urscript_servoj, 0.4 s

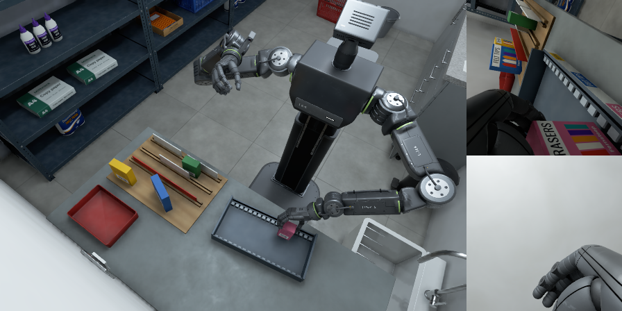R joints 47 58 2 139 57 -68 103, 446 -206 578, 56 80 -20, 81 -48 33, 17, tips 13 24 104, 18 54 106, 3 54 105, -10 55 102, -23 57 92. L joints 83 50 -115 112 38 -21 1, 503 112 94, 50 4 -86, -11 99 -2, 47, tips 13 -9 104, 18 -68 105, 3 -68 105, -10 -68 102, -23 -64 92. Torso joints 816. Base. Camera 968 83 1121, -50 -25 -83, -53 84 6
servoj([0.8278, 1.0166, 0.0416, 2.4326, 0.9899, -1.1915, 1.8014]) # right
rq_move(200) # right
set_thumb([0.013, 0.024, 0.104]) # right
set_index([0.018, 0.054, 0.106]) # right
set_middle([0.003, 0.054, 0.105]) # right
set_ring([-0.010, 0.055, 0.102]) # right
set_little([-0.023, 0.057, 0.092]) # right
servoj([1.4455, 0.8761, -2.0044, 1.9510, 0.6677, -0.3685, 0.0113]) # left
rq_move(108) # left
set_thumb([0.013, -0.009, 0.104]) # left
set_index([0.018, -0.068, 0.105]) # left
set_middle([0.003, -0.068, 0.105]) # left
set_ring([-0.010, -0.068, 0.102]) # left
set_little([-0.023, -0.064, 0.092]) # left
set_torso([0.816])
set_base([0.000, 0.000, 0.0000])

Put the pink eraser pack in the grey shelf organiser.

servoj([0.8267, 1.0165, 0.0424, 2.4329, 0.9896, -1.1910, 1.8013]) # right
rq_move(201) # right
servoj([1.3779, 0.8744, -1.9735, 1.9351, 0.6058, -0.3680, 0.0294]) # left
rq_move(154) # left
set_thumb([0.012, -0.027, 0.102]) # left
set_index([0.017, -0.059, 0.104]) # left
set_middle([0.004, -0.062, 0.104]) # left
set_ring([-0.011, -0.065, 0.101]) # left
